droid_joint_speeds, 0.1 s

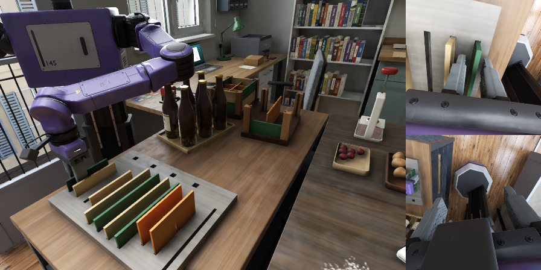R joints 156 53 56 108 -5 -126 112, 401 -240 412, 0 0 -100, -35 -94 0, 94. L joints 75 31 88 98 -73 -98 -125, 475 71 43, 0 -1 -100, -68 -74 1, 26. Torso joints 835. Base. Camera 1026 356 446, -87 9 -48, 13 99 -4

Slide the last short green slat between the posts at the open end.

[0.01, 0.01, 0.00, 0.01, 0.00, 0.00, 0.00, 0.00, 0.00, -0.02, 0.00, -0.02, 0.00, 0.00, 0.00, 1.00, 0.000, 0.000, 0.000, 0.00]
